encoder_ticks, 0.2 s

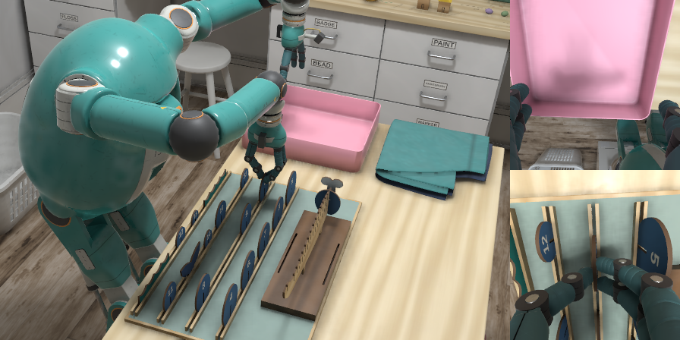R joints 112 48 -80 110 100 -83 84, 417 -38 87, -1 2 -100, 100 2 -1, 0, tips 0 -9 146, 12 8 147, -12 8 147. L joints 78 85 -28 124 -71 109 -28, 373 287 189, 1 0 -100, 0 -100 0, 126, tips 0 75 145, 12 -74 147, -12 -74 147. Torso joints 438. Base. Camera 830 -1384 1062, -25 78 -57, 94 33 4
3327,2595,1135,3298,3183,1106,3009,0,0,-9,146,12,8,147,-12,8,147,2932,3016,1727,3456,1237,3293,1731,126,0,75,145,12,-74,147,-12,-74,147,438,0,0,2048

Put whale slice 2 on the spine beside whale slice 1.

3340,2600,1148,3294,3201,1090,3002,0,0,14,132,12,-9,138,-12,-10,137,2931,3017,1727,3457,1237,3293,1731,126,0,75,145,12,-74,147,-12,-74,147,438,0,0,2048
